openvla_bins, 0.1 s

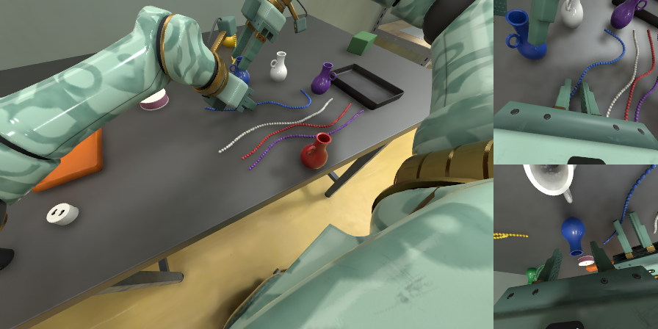R -17 -271 422, -55 59 59, 30 80 -53, 54. L 1 -153 407, 49 3 87, 68 61 -40, 19. Camera 271, 0 -55 -83

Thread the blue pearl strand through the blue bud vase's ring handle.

128 128 128 128 128 128 47 128 128 128 128 128 128 12
